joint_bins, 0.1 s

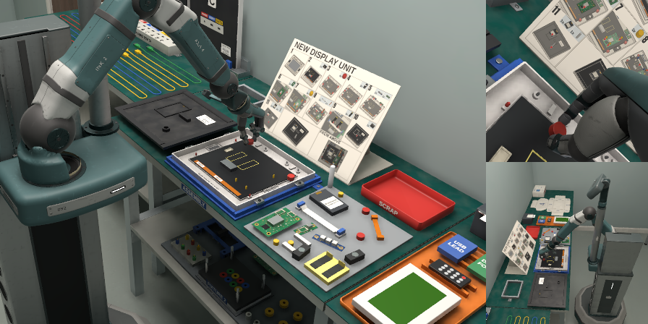R joints -91 36 107 -1 -2, 39 584 57, 2 0 -100, -4 100 0, 7, tips 15 31 124, 15 62 126, 7 44 69. Torso joints 575. Base. Camera 1170 -359 900, -66 53 -53, 61 79 4

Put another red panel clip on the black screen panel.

122 129 127 129 129 0 128 128 128 128 128 128 128 128 128 128 128 128 128
